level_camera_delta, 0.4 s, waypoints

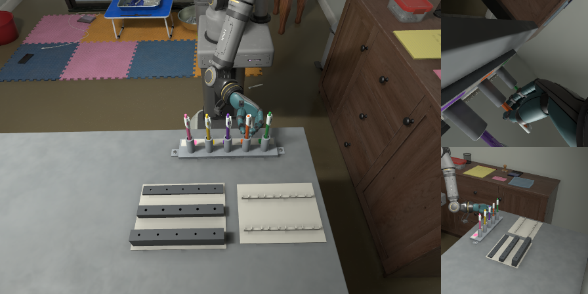R 61 518 460, -14 0 -99, 99 0 -14, 7, tips 12 28 106, 20 48 106, 6 48 106. Base. Camera 602, -1 79 62, 100 2 0

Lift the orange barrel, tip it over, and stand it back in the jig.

R500495500500500500493t501513496i499498498m499497498
